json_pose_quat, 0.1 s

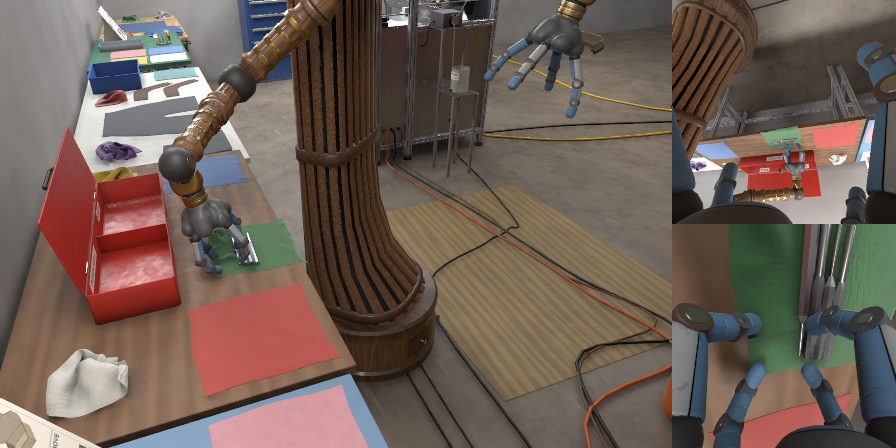R -53 -747 876, 18 20 -96, 98 3 19, 73, tips 0 -47 177, 45 0 177, 0 45 177, -45 0 177. L 560 -262 1241, -29 -19 -94, 94 -22 -25, 195, tips 0 110 179, 146 0 157, 0 -110 179, -146 0 157. Base. Camera 727 -1552 1599, -42 75 -51, 88 47 -3
{"right": {"position": [-0.053, -0.747, 0.876], "rotation": [0.004, -0.684, -0.717, -0.136], "gripper": 0.073, "thumb": [0.000, -0.047, 0.177], "index": [0.045, 0.000, 0.177], "middle": [0.000, 0.045, 0.177], "ring": [-0.045, 0.000, 0.177]}, "left": {"position": [0.560, -0.262, 1.241], "rotation": [0.020, -0.762, -0.624, 0.173], "gripper": 0.195, "thumb": [0.000, 0.110, 0.179], "index": [0.146, 0.000, 0.157], "middle": [0.000, -0.110, 0.179], "ring": [-0.146, 0.000, 0.157]}, "base": [0.000, 0.000, 0.000]}

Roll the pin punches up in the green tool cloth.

{"right": {"position": [-0.052, -0.750, 0.874], "rotation": [0.002, -0.683, -0.717, -0.139], "gripper": 0.046, "thumb": [0.000, -0.036, 0.174], "index": [0.029, 0.000, 0.172], "middle": [0.000, 0.029, 0.172], "ring": [-0.029, 0.000, 0.172]}, "left": {"position": [0.561, -0.263, 1.240], "index": [0.146, 0.000, 0.158]}}
